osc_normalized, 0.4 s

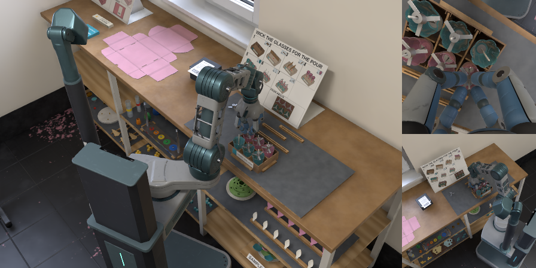R 459 -182 101, 0 0 -100, 62 78 0, 16, tips 0 -18 157, 18 0 157, 0 17 158, -18 0 157. Base. Camera -783 -666 1385, 62 35 -70, 46 -89 -4

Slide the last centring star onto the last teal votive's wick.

[0.211, 0.175, 0.217, -0.002, -0.001, 0.106, 0.73, 0.000, 0.000, 0.000, 0.000, 0.000, 0.006, 0.000, 0.007, 0.000, 0.000, 0.000, 0.000, 0.000, 0.000, 0.000]
